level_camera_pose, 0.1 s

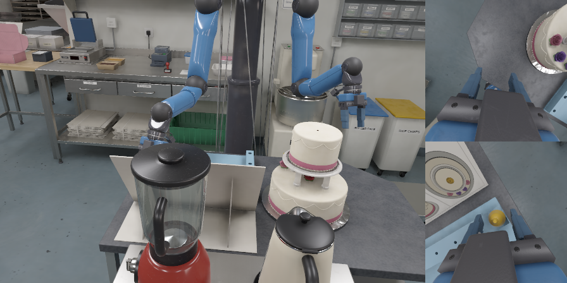R -219 630 1010, -21 88 -42, -90 0 44, 62. L 566 485 1165, 10 94 -34, -96 -1 -29, 62. Base. Camera 696, 1 44 90, 100 -3 0
R445658503479588458410500544062 L642621541510594466404499471062 B500500500

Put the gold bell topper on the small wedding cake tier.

R445658503479588458410500544022
